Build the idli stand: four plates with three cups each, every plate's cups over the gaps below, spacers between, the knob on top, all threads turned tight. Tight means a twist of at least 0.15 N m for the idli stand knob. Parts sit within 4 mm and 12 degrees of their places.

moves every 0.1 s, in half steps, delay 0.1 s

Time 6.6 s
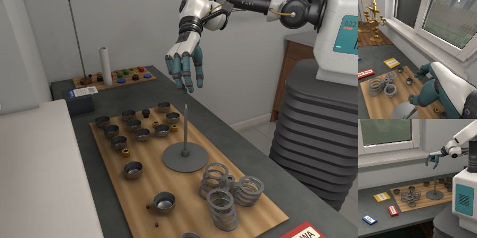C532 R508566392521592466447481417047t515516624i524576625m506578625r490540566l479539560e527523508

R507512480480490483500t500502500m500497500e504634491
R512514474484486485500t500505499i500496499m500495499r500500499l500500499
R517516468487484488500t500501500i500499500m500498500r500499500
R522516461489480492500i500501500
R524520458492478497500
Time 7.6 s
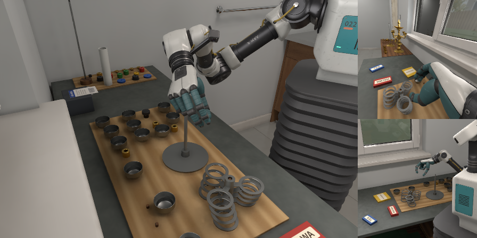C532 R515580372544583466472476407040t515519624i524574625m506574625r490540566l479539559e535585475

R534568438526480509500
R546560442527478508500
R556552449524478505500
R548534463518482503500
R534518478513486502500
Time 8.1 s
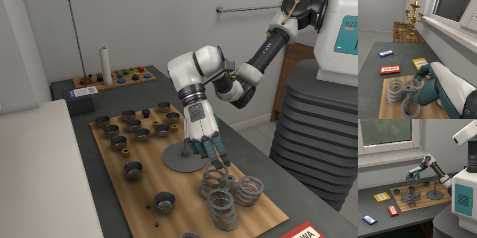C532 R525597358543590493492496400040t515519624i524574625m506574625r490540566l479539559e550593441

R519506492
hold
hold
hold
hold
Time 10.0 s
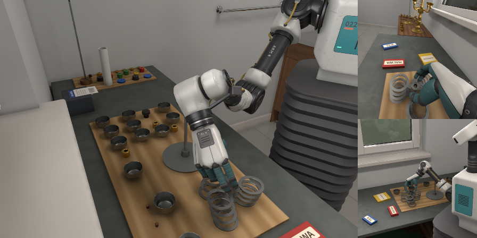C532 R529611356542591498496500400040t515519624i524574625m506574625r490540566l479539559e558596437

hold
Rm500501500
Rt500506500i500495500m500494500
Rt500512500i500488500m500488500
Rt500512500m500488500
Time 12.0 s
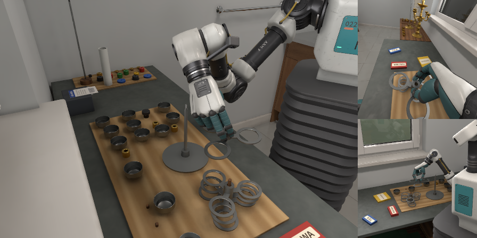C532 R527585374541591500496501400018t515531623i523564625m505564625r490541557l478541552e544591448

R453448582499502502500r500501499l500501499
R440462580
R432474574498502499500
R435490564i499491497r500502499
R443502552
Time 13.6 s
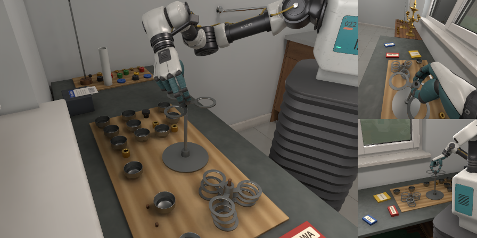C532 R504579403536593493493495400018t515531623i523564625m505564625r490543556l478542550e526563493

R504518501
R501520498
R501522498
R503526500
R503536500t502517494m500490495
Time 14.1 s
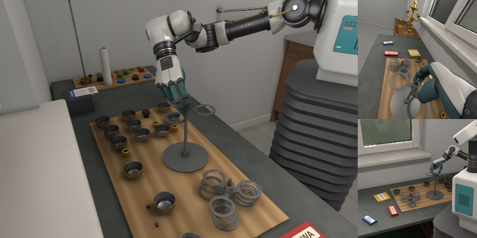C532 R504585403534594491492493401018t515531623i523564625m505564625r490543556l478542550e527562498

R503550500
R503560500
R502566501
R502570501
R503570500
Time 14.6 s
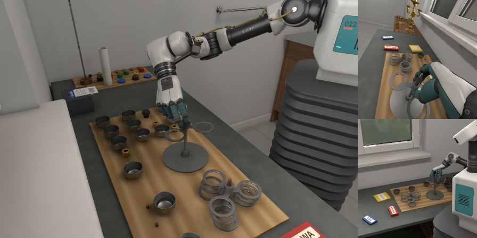C532 R504601403534594491492493401017t515531623i523564625m505563624r490543556l478542550e530569497

R503568500
R503560500
R504548501
R503534500
R503524500
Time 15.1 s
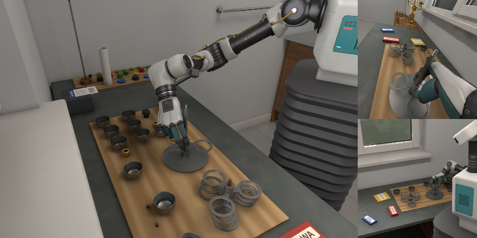C532 R504618403534594491492493401017t515531623i523564625m505563624r490543556l478542550e536580495

R503516500
R503506500
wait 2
Rt501509498i499496499m500495499
Rt500499500i500499500m500499500
R502494501t500498500i500502500m500502500
R502492501t500496500i500504500m500504500
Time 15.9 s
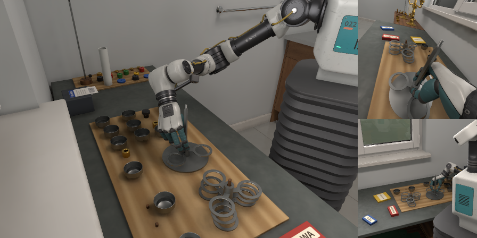C532 R504621403534594491492493401019t515530624i523564625m505563625r490543556l478542550e537583493

R503482500t500490500i500511500m500511500r500499502l500499501
R502476501500502500500t500479500i500521500m500522500r500496504l501498505
R488480503499504502500m501518500r500499505l500498504
R471488506500506503500t500488500m501511500r500499503l501498506
R448494509502514507500i500503500r500501504
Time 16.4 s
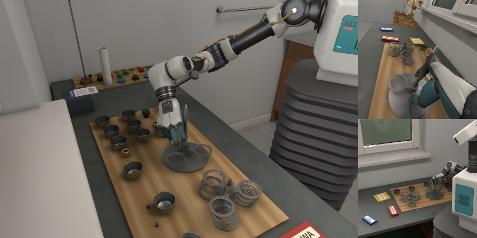C532 R503618403534594490491493401057t515511624i523584625m506584625r490541560l478540554e536580494

R432496514504520511500l501500504
R417498520505526514500r500501503l500500502
R406498525508530516500r500500502
R401498528511532518500l500500501
R398498529513532520500r500499501
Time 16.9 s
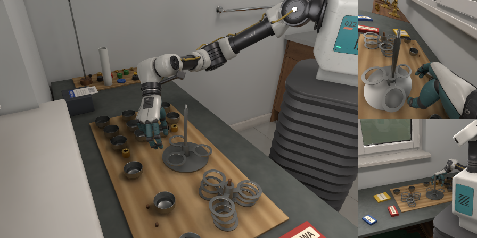C532 R483618407523597489473495404065t515507624i523587625m506586625r490542564l479539559e534579492

R402500527513532520500
R409498524514530518500r500499501
R420496520512528517500
R434496515510524513500
R452496511507518510500
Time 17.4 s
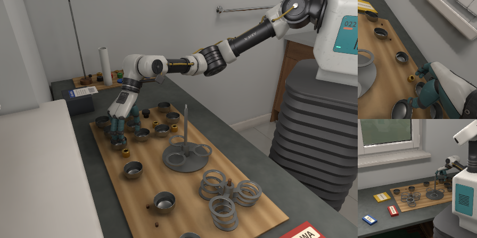C532 R456618414505600496448500415065t515507624i523587625m506586625r490540566l479539560e532580481

R467496508506512509500
R484496505504506505500
R497496500
hold
hold
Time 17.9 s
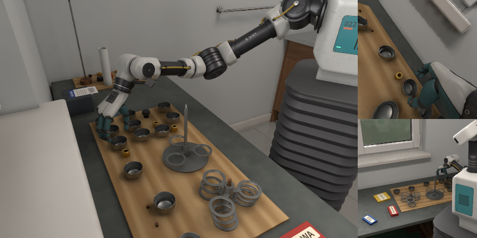C532 R448618416500600500440500420065t515507624i523587625m506586625r490540566l479539560e531579474

R503512500
R502530501
R502536501
R502530501
R503514500
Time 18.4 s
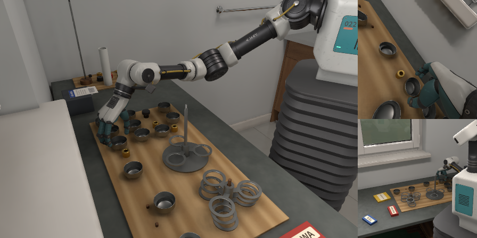C532 R447624416500600500440500420065t515507624i523587625m506586625r490540566l479539560e532581473

hold
hold
R503496502
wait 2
Rt500507500i500494500m500495500
hold
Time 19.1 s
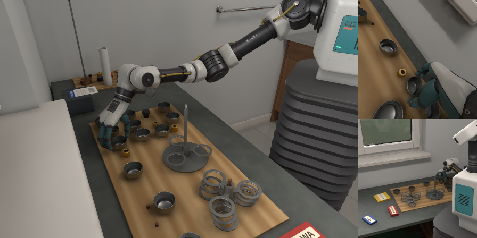C532 R447626416500600500440500420065t515507624i523587625m506586625r490540566l479539560e532581472

Ri500494500m500495500
Rt500505500i500495500m500495500
Rm500495500
Rt500506500m500498500l500500499
Rt501520497i499491499m500493498r500500498l500500498
Rt503532493i499485498m500487497r500500497l501500497
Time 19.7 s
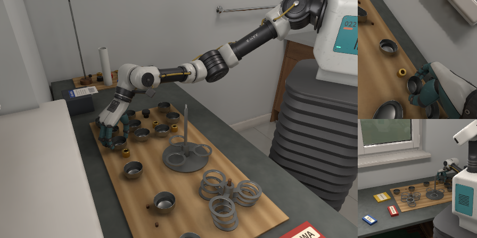C532 R447626416500600500440500420051t515514624i524579625m506579625r490540566l479539560e532581472

R504490501t503531492i499484497m500487496
R506478499t503529493i499482497m499485496r500500497l501501497
R517466498t502525495i498485498m499487497r500500497
R534462495498502499500t502520496i498487498m500490498l500500498
R554460491498504499500t501516498i499490499m500493499r500500497l500500498
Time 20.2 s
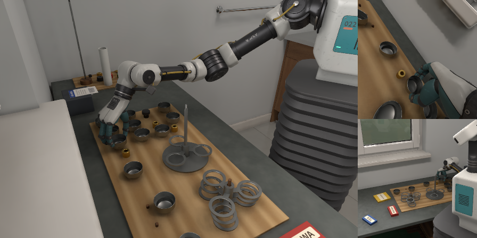C532 R448623416500600500440500420047t515516624i524579625m506578625r490540561l479540555e532581474

R576460489500508497500t501512498i499493499m500495499l500500498
R594466488500510497500t500509499i499494500m500497500r500501497l500501498
R607474488500510497500t500508499i499495500l500501498
R610484490500510500500t500510499i500493499
R612494494500510500500t501512499i500492499m500495499r499501499l500501499
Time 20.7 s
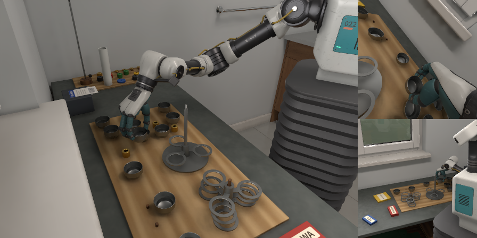C532 R469615413501600499434500425049t515515624i524579626m506578625r491541558l479541552e537583490

R606500502500510500500t501514498i499491499m500494498
R594502508502510501500i499492499r499501499
R576504509502508501500m500495499r500501499
R556506509501506498500r500502499
R534504508
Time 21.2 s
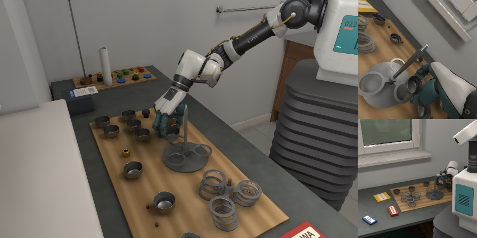C532 R494615413499600500428499431048t515515624i524579625m506578625r490542556l478542551e544585503

R515500504
R504498498500500500500
hold
hold
R498508499
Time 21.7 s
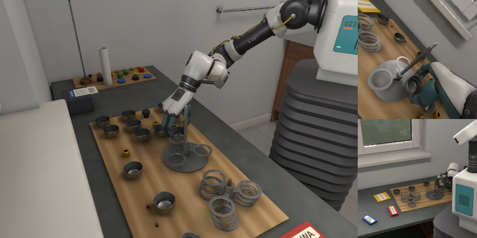C532 R498616414500600500427500432048t515515624i524579625m506578625r490543556l478542551e545585505

R497520498
R500524497
R501520498
R503514500
hold
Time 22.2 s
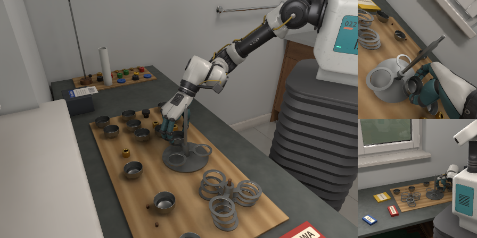C532 R498621414500600500427500432048t514515624i524578625m506578625r490543556l478542551e548589503

hold
hold
Rt501507500i499496500m500497500
R501494498t500499500i500499500m500499500
R501492498t500498500i500502500m500502500
R501490498t500496500i500504500m500504500
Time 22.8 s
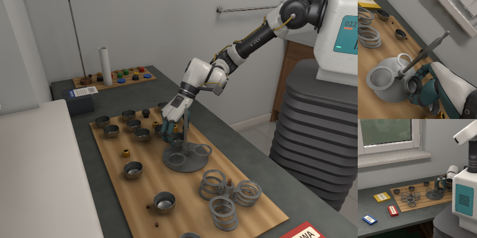C532 R498622414500600500427500432050t515514625i524579626m506578625r490543556l478542551e549590503

R503484500t500493500i500509500m500509500r500499502l500499501
R501476498i500506500m500507500r500500504l500498504
R490476490t500496500r500499504l500499503
R477482478500498500500r500497504l501499505
R459484462501494498500t501500500r500497504l501499504
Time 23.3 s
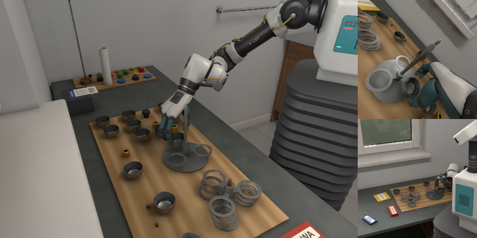C532 R497618414500600500427500432065t514506625i524587626m506587625r490543559l478540554e546588502

R447484448502488497500r500499505l501499504
R437486440502482494500l500500502
R434490438502476494500r500500502
R436492442499472494500r500500501l500500501
R441496446498470493500r500500501
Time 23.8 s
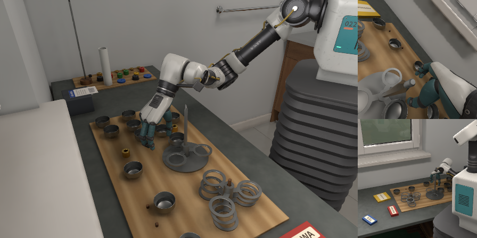C532 R482615401504600502436504423066t515506625i524587625m506587625r490540565l478539559e543593477

R449502452493468492500
R456506455490468493500
R464508461489472492500
R472508467489476492500
R478506473489482494500
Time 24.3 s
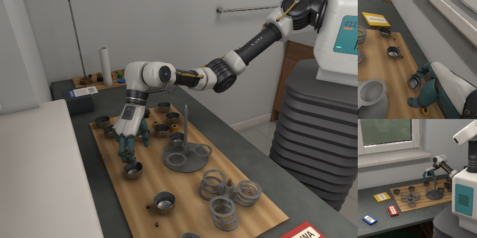C532 R469617387513599498461504408066t515506625i524587625m506587625r490540566l478539560e536583454

R483504480492488497500
R493500490
R500496497500498500500
hold
R503496502
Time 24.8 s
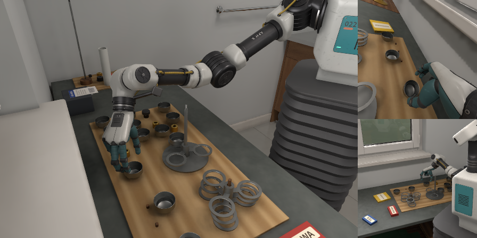C532 R465618382517598495470500405066t515506625i524587625m506587625r490540566l478539560e533574445

R503500502
R503514502
R503528502
R506534502
R504528501499500502500
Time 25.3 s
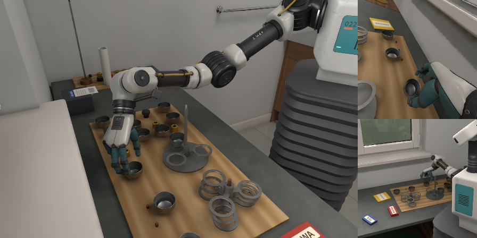C532 R465622383517598495470500405066t515506625i524587625m506587625r490540566l478539560e533574445

R504516501
hold
R504496501
hold
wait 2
R506494502
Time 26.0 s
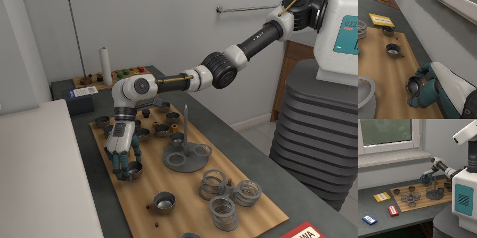C532 R465627382516598494470500405066t515506625i524587625m506587625r490540566l478539560e533575444

hold
hold
hold
Rt500506500i500494500m500495500
Rt500511500i500490500
Ri500495500m500495500
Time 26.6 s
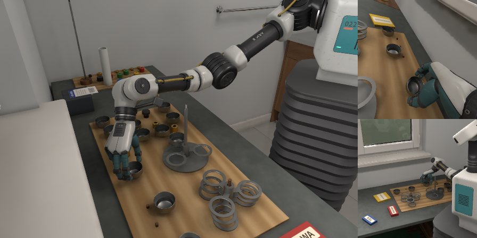C532 R465626383517598495470500405060t515509625i524583626m506584625r490540566l478539560e534576445

Rt500504500i500495500m500495500
Rt500498500i500499500m500495500
Rt500510499i499493499m500495499r500500499l501500499
Rt502526495i499488498m500491498r500500497l501500497
Rt503535491i498484497m500487496
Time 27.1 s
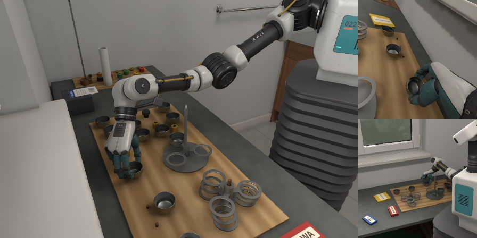C532 R465626383517598495470500405049t515515625i524578625m506578625r490540566l479539559e534576445

R503494502t502529493i498486498m500489497r500500497l501500497
R506484502t502525494m500488497r500500497l501500497
R508472503t501520496i499488498m500490498
R519464504500496500500t501515498i499490499m500492499r500500497l500500498
R531462508500490500500t500511498i499492499m500495499r500500497l500500498
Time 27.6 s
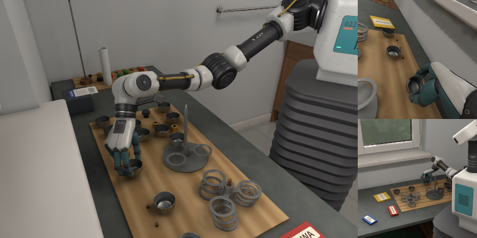C532 R466623383516598494470500404047t515516624i524578625m506579625r490540561l479539555e534576446

R550462513500480500500t500508499i499494499m500496499l500500498
R568462516501472498500t500507499i500495499m500497499r500501498l500501498
R584472518501470498500i500495500l500501499
R589480522500472500500t501511499i499494500m500496500r499502499
R583494522500476500500t501514498i499493499m500495499l500501499
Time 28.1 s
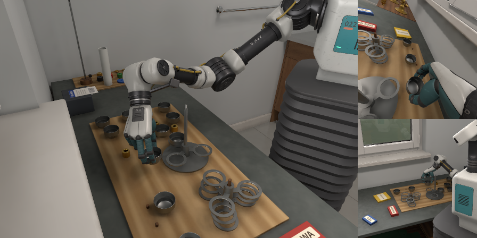C532 R482615387517599499491500400048t515515624i524578625m506579625r490541558l479540552e535583457

R570500520498480499500i499492499m500494499
R554504515500486497500t501513499i499493499m500495499r500501499l500501499
R539502512501492498500t501512499
R522498507500496500500t501511499r500501499
Ri499494499m500496499
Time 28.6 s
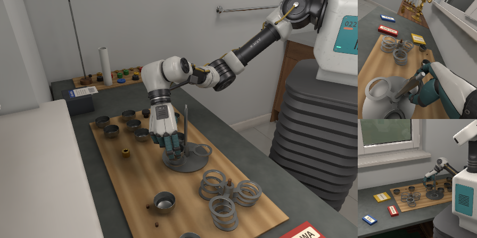C532 R496616391517599501505500400048t515515625i524578625m506579625r490542556l478541551e539589469

R503496500
Rt501510499
hold
Rt501511498
hold
R502498501t501512498
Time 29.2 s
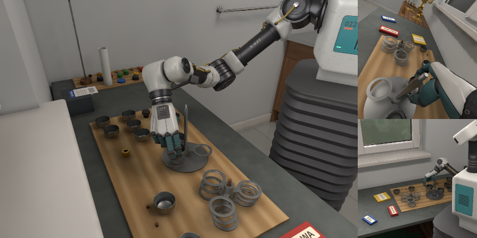C532 R497616391517599501505500400048t515515625i524578625m506579625r490543556l478541551e539589469

Rt501514498i499493499m500495499
Rt502515498i499492499m500494499
R503496500
hold
R503502500t501514498
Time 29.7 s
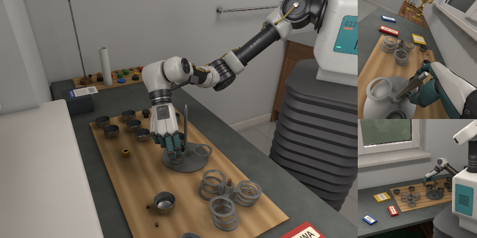C532 R496616391517599501505500400048t515516624i524578625m506579625r490543556l478541551e539589469

R504514501
R504522501
R504522501
R504514501500500500500
R503506502
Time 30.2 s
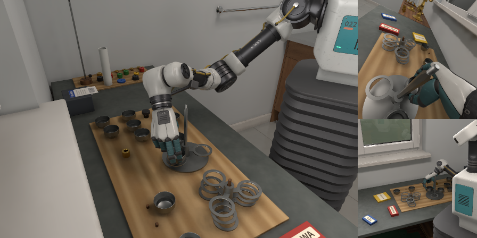C532 R497621391517599501505500400048t516515624i524578625m506578625r490543556l478541551e540591469

hold
hold
hold
R503494500t500507500i500496500m500497500
Rt501500500i500499500m500499500
R503494500t500498500i500502500m500502500
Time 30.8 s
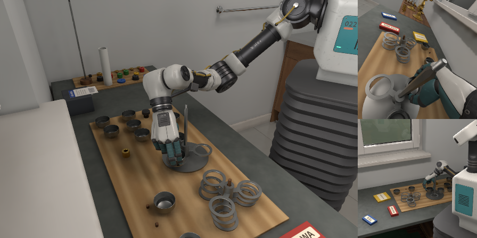C532 R497622391517598501505500400048t516515624i524578625m506579625r490543556l478541551e540591469

R502492501t500496500i500504500m500504500
R502482501t500493500i500509500m500509500r500499502l500499501
R503472500m500507500r500499504l501497503
R504476485t500496500i500504500m500504500l501498505
R502482467499500502500r500499506l500499503
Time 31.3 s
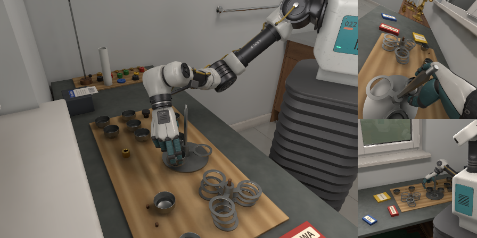C532 R497619391517598501505500400063t516508624i524586626m506586626r490542558l478540552e540590469

R499486442499502504500r500499505l500500502
R498486423500504507500r500499505l500500502
R500486407500506510500r500500502
R501486398499506514500r500500501l501500502
R506488395500508517500r500500501
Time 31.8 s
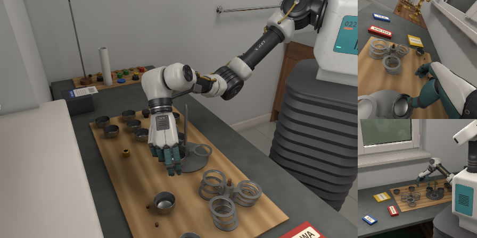C532 R496616375513599500502500400066t515507624i524587626m506587625r490540565l478539557e543590450

R511490396500508520500l500500502
R518492393499508522500
R521494396500508520500
R528498396502510521500
R532502404502510521500
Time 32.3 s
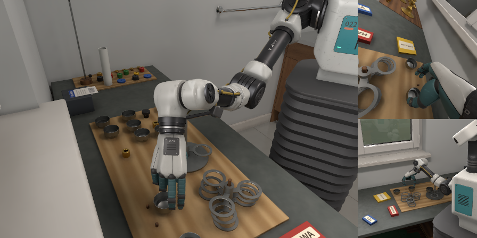C532 R498615346498600500495500400066t515507624i524587626m506587626r490540566l478539559e554584423

R534508415500508520500
R529510432501506516500
R521512448500506513500
R512510464501504508500
R508506483
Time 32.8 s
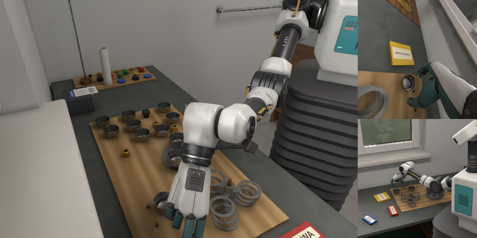C532 R504617326483599502488500401065t515507624i524587626m506587626r490540566l478539559e565576409

hold
hold
hold
R503514500499500502500
R501532498
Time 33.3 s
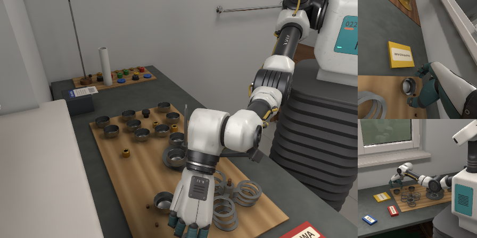C532 R505618323481598503488501401065t515507624i524587626m506587626r490540566l478539559e565574407

R503538500
R503528500
R502514501
R502502501
hold
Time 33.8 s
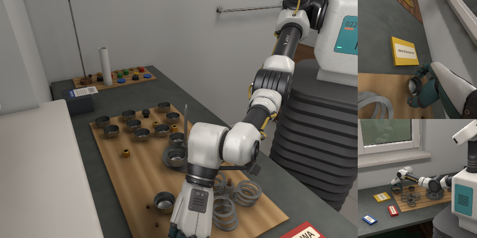C532 R505627323481598503488500401065t515507624i524587626m506587626r490540566l478539559e565573407

hold
Rt500506500i500495500m500494500
Rt500504500i499499500m500498500
Rt500515499i499493500m500493499r500500498l501500499
Rt499504500i500495500m500495500r500499500l501500500
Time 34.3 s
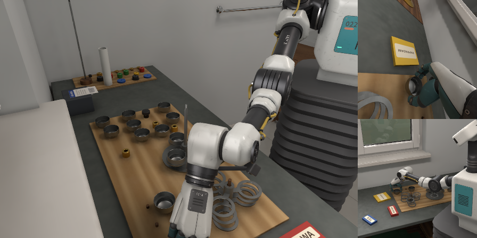C532 R504627323481598502488500401058t516511624i524584626m506584626r490540566l478539559e565573407

Rt499504500
Rt500504500m500498500
Rt502520497i499492499m500493498r500501498l500501499
Rt503532492i498486498m500487496r500500497l500500497
R503494502i498485497m500486496r500500497
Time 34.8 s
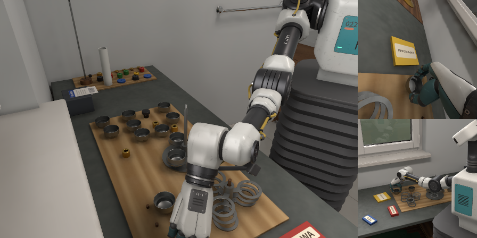C532 R504627323481598502488500401047t515517624i524580626m506580625r490540565l479539558e565573407

R505480504t502527493i499484498r500500497l501500498
R505464506t502523495i499487499m500488498r500500497l501501498
R515450516501498498500t501519496i499489499m500490498r500500497l501501498
R527442528500496497500t501514498i499491499m500493499r500500497l500500498
R537440538501494496500t501510498i499493499m500495499r500500497l500500498
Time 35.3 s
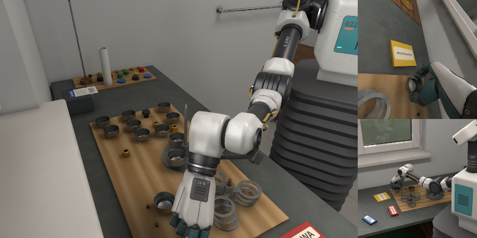C532 R506619325481598502489500401047t515518624i524580626m506579625r490540561l479540554e566576408

R545442546501492496500t501508499i499495499m500496499l500500498
R548446556502490494500t501507499i499496499m500497499r500501498l500501498
R551450566504488495500t501510499i499495500m500496500l500501499
R548454579502488497500t501514498i499493500m500494499r500502499
R546464589501488496500t501516497i499491499m500493498l500501499
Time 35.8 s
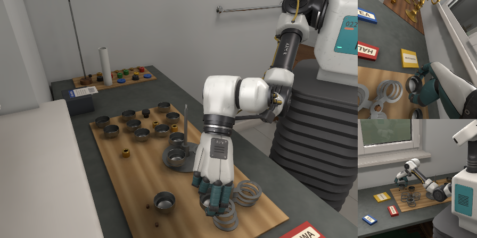C532 R518606339484599501497501400048t516517624i523580625m506580625r490541557l479541552e571588415

R535476596501486498500r499501499
R526486602500486500500t500514498m501493499r499501499
R514500608500486500500i500493499m501494499
R502512607500488500500
R494522605499488502500
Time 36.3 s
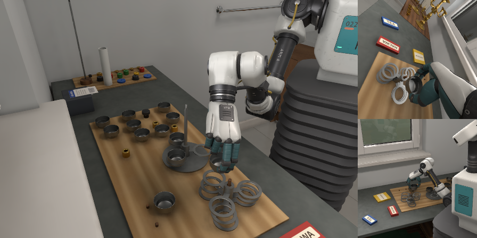C532 R524602366484599499509500400048t515517624i524580625m506579625r490542556l478542551e571601432

R490528603500488503500
R486536599500490503500t501513498r500501499
R484538595500490503500
R484536581499492502500t501512498m500495499
R487530568499492502500
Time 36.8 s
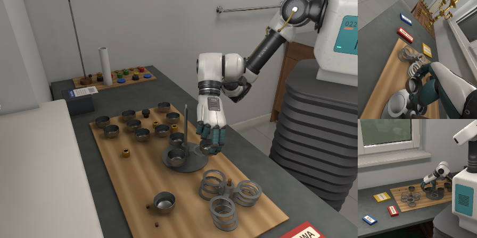C532 R520611392481598497519500402048t515517624i524580625m507579625r490543556l478542551e556604473

R492522551
R496512535500496500500t502514498m500494499
R498504519
hold
hold
